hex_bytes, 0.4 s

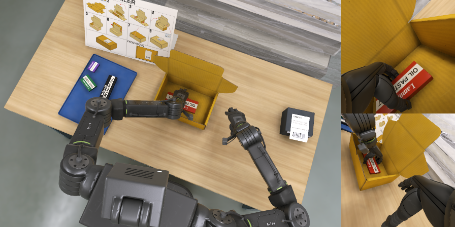R 257 1227 312, 0 100 1, -15 -1 99, 81, tips 13 -11 103, 18 89 104, 3 90 106, -11 90 103, -23 85 87. L 69 1351 445, 0 100 0, -37 0 -93, 57, tips 13 -3 104, 17 -72 105, 3 -73 105, -11 -73 102, -23 -72 92. Base. Camera 2165, 1 96 28, 100 -1 0

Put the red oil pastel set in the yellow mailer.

8008008008008008000008008008008008008008008008008008008008008008008008008008008008000007FF8787FA8007697FB8017637FE80078A8007FF7927E6800800800
